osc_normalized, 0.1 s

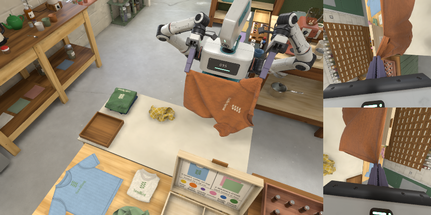R 501 -160 1348, 74 0 -67, 67 0 74, 3. L 494 184 1413, 74 -10 -66, -67 0 -74, 3. Base. Camera 1307 18 2018, -60 -24 -76, -37 93 0

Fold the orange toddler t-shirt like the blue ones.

[0.000, 0.000, 0.000, 0.000, 0.000, 0.000, 0.94, 0.000, 0.000, 0.000, 0.000, 0.000, 0.000, 0.93, 0.003, 0.000, -0.020]
